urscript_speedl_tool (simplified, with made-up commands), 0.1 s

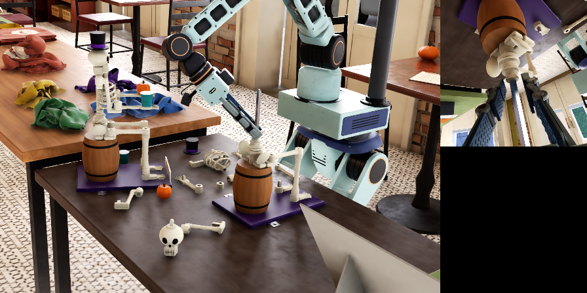R 106 510 1471, 70 71 0, 0 0 100, 31. Base. Camera 741, 2 36 93, 100 -4 0

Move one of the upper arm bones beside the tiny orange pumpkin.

speedl(in_tool([0.001, 0.007, -0.058, -0.04, 0.06, -0.02]), a=5)
rq_move(198)
set_base([0.000, 0.000, 0.00])
